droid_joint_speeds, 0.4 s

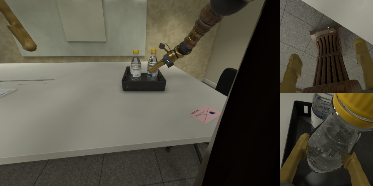R joints 106 64 3 45 46 -60 -116, 495 -656 115, 73 36 -58, 44 -90 0, 61. L joints 114 2 79 83 115 83 -102, 426 -66 275, 0 0 -100, 0 -100 0, 100. Torso joints 366. Camera 144 -73 289, 54 -71 -45, -79 -61 1

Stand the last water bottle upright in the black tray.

[-0.05, -0.01, 0.03, -0.04, 0.01, -0.02, 0.01, 0.44, 0.00, 0.00, 0.00, -0.01, 0.00, 0.00, 0.00, 0.00, 0.000]
